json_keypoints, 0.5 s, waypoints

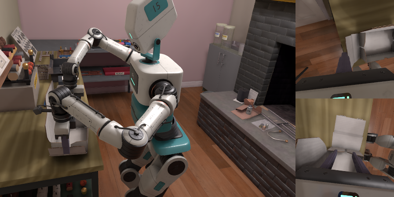R 454 -66 902, 1 0 -100, -100 2 -1, 63. L 464 274 931, 0 -13 -99, -4 -99 13, 0. Base. Camera 378 1107 1559, -25 -87 -43, -97 24 7
{"right": {"points": [452.7, -65.8, 1021.8, 495.5, -66.4, 902.3, 412.7, -65.0, 901.3]}, "left": {"points": [464.3, 289.2, 1050.3, 463.5, 263.7, 932.6, 464.4, 283.5, 930.0]}, "base": [0.0, 0.0, 0.000]}

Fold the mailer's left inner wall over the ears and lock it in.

{"right": {"points": [451.9, -66.5, 1009.7, 493.8, -67.7, 889.7, 409.9, -66.3, 889.7]}, "left": {"points": [461.4, 189.5, 1080.8, 460.6, 160.1, 960.9, 463.1, 218.5, 960.7]}}
